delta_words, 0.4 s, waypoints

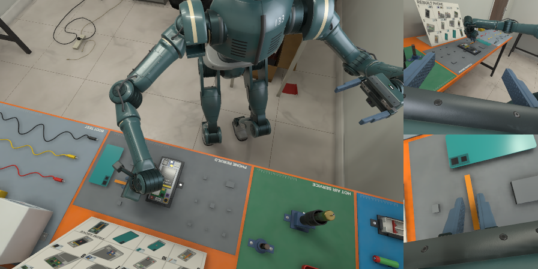R -288 763 181, -61 78 17, 27 0 96, 21. L 428 537 356, -95 12 -30, -30 3 95, 110. Base. Camera 797, -2 90 44, 100 2 0

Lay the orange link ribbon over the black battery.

R left 11 down 12 away 3 L right 0 B500500500
